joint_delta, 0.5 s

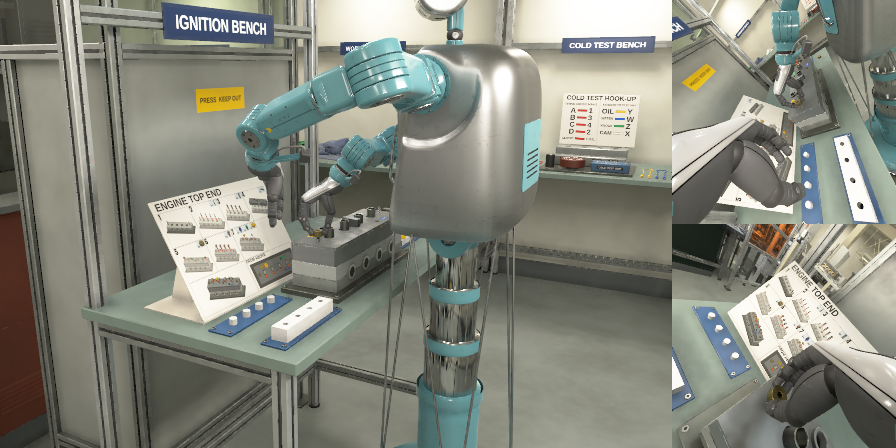R joints 54 -4 -92 100 16 -91 80, 321 138 168, -1 1 -100, 94 34 0, 18, tips 15 27 124, 24 59 125, 6 61 126. L joints 69 108 -88 122 121 -47 -64, 273 398 264, 0 0 -100, -50 86 0, 41, tips 15 -19 125, 24 -75 125, 6 -75 125. Torso joints 451. Base. Camera -441 1443 572, 46 -85 -25, -88 -48 0

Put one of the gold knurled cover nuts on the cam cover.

R499503499498498504499485t501512497i499494498m500493497 L500500500500500500500501t500501500i500500500m500500500 B500500500
